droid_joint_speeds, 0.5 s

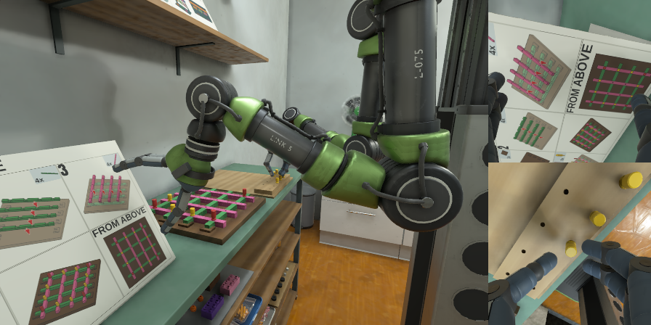R joints 35 -7 118 39 -99 112, 401 -358 70, 0 0 -100, -72 -69 0, 25, tips 0 -22 145, 12 21 146, -12 21 147. L joints 12 -15 135 0 -104 0, 471 301 167, 81 17 -56, -55 -12 -83, 126, tips 0 75 145, 12 -74 147, -12 -74 147. Torso joints 663. Base. Camera 100 659 336, 40 -89 -21, -91 -41 0

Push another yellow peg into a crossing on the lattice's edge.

[0.00, -0.02, -0.09, -0.01, 0.09, -0.07, 0.94, 0.000, 0.012, 0.000, 0.000, -0.007, 0.000, 0.000, -0.012, 0.000, 0.00, 0.00, 0.00, 0.00, 0.00, 0.00, 0.00, 0.000, 0.000, 0.000, 0.000, 0.000, 0.000, 0.000, 0.000, 0.000, 0.000, 0.000, 0.000, 0.000]
